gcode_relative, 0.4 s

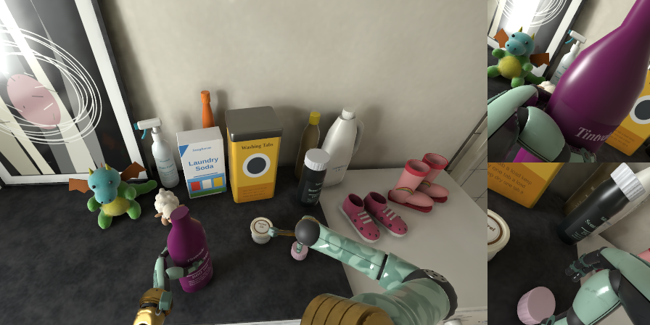R 241 -469 79, 0 0 -100, 26 -97 0, 62, tips 12 2 104, 17 77 105, 3 77 105. L 410 -210 151, -8 -96 -26, -100 8 1, 58, tips 13 -7 105, 17 -79 107, 3 -76 105. Camera 111 -70 716, 50 -56 -67, -75 -67 0

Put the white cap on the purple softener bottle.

T1 G91 G1 X0.0 Y1.3 Z-12.7 A0.0 B0.0 C0.0 S56.9
T1 M100 (thumb) 0.0 5.1 1.0
T1 M100 (index) 0.0 -1.8 0.0
T2 G91 G1 X0.0 Y0.0 Z0.0 A0.0 B0.0 C0.0 S43.1
